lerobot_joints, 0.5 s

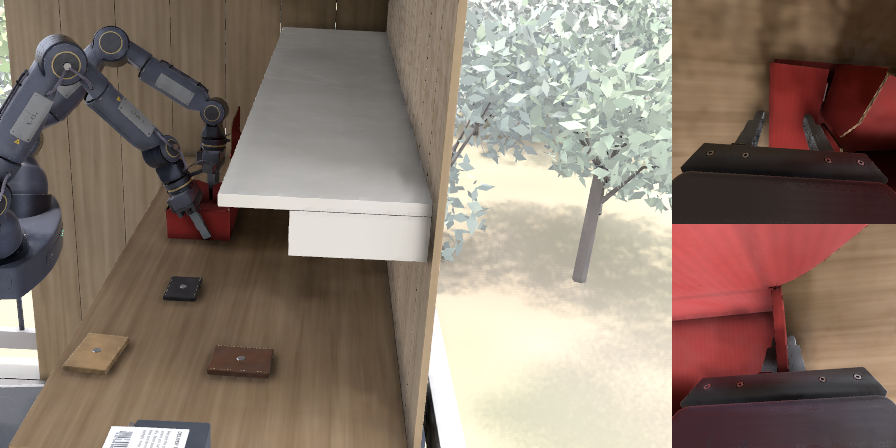R joints -39 44 -23 102 -41 23 63, 541 -72 20, 46 -6 -89, -13 -99 0, 9. L joints 5 44 7 78 -22 61 3, 554 217 16, -2 -10 -99, -14 -99 10, 56. Torso joints 466. Base. Camera 583 -1995 836, 13 92 -38, 99 -12 5
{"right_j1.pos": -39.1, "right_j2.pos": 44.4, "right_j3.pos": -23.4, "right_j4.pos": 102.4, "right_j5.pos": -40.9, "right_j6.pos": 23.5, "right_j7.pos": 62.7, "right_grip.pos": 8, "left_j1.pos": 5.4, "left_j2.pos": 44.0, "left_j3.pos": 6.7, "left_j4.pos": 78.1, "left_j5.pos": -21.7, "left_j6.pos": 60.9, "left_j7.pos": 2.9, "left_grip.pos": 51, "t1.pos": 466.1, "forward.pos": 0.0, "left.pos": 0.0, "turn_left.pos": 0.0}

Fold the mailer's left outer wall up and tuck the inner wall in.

{"right_j1.pos": -42.0, "right_j2.pos": 46.5, "right_j3.pos": -27.3, "right_j4.pos": 103.4, "right_j5.pos": -42.9, "right_j6.pos": 19.8, "right_j7.pos": 67.0, "right_grip.pos": 6, "left_j1.pos": 10.8, "left_j2.pos": 43.7, "left_j3.pos": 11.0, "left_j4.pos": 77.2, "left_j5.pos": -15.0, "left_j6.pos": 62.4, "left_j7.pos": -2.1, "left_grip.pos": 51, "t1.pos": 464.9, "forward.pos": 0.0, "left.pos": 0.0, "turn_left.pos": 0.0}
